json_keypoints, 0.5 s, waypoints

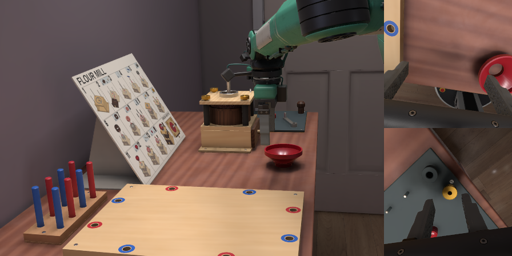R 518 -433 867, -1 0 -100, -51 -86 0, 39. L 428 248 925, 0 0 -100, -1 -100 0, 110. Base. Camera 317 1379 1253, 24 -93 -26, -97 -24 -6
{"right": {"points": [518.3, -433.2, 986.7, 532.7, -407.3, 866.7, 502.6, -458.4, 866.7]}, "left": {"points": [428.7, 247.7, 1045.5, 427.5, 182.7, 925.5, 428.9, 312.7, 925.5]}, "base": [0.0, 0.0, 0.000]}

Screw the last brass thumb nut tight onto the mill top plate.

{"right": {"points": [513.7, -433.7, 943.1, 528.6, -408.6, 823.0, 498.5, -459.6, 823.2]}, "left": {"points": [428.6, 247.9, 1045.4, 427.5, 182.9, 925.5, 428.9, 312.9, 925.4]}, "base": [0.1, 0.0, 0.000]}
